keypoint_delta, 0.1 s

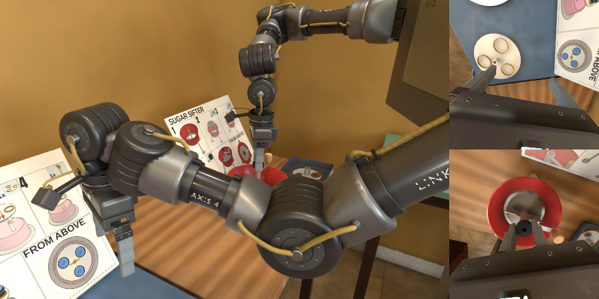R 103 362 788, 0 100 0, -1 0 100, 30. L -180 352 417, 0 100 0, -61 0 79, 110. Base. Camera 528, 1 38 93, 100 -2 0

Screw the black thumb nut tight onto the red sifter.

R500501500500499530500499470 L500500500
